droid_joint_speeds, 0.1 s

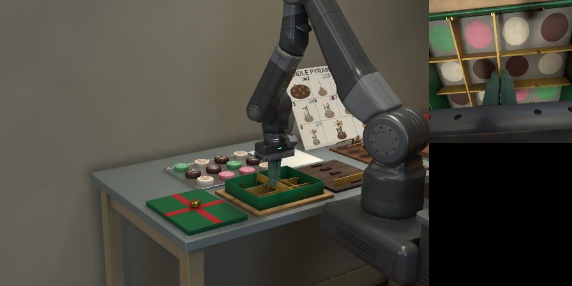R joints -21 46 105 0 29 15, 461 87 46, 0 0 -100, -12 99 0, 2. Torso joints 536. Base. Camera -1036 982 685, 87 -41 -29, -43 -90 -1

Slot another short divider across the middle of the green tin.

[0.01, 0.01, 0.00, 0.00, -0.01, -0.01, 1.00, 0.000, 0.000, 0.000, 0.00]
